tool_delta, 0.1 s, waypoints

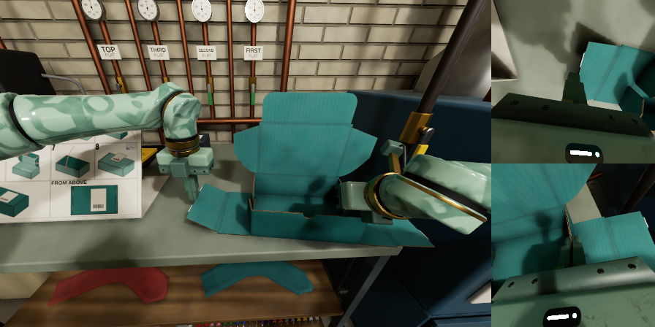R 237 260 302, 7 69 72, 100 0 -9, 2. L -131 263 327, 1 100 -1, 100 -1 -9, 0. Base. Head 5 28. Camera 1156, 0 47 88, 100 0 0

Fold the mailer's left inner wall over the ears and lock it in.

R497497504500500500498 L500526484470500500500 B500500500 E499501
